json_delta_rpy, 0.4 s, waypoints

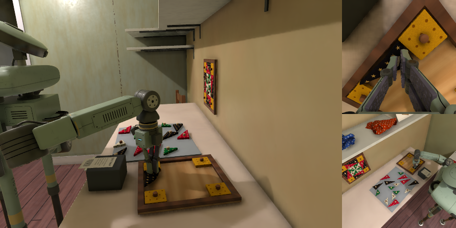R 619 -154 42, 0 0 -100, 69 72 0, 5. Base. Camera 668 -890 426, 4 97 -25, 100 -5 -4

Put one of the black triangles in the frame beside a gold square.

{"arm": {"position": {"x": -2.6, "y": 0.9, "z": -1.7}}, "base": {"forward": -0.2, "left": 0.1, "turn_left": 0.0}}
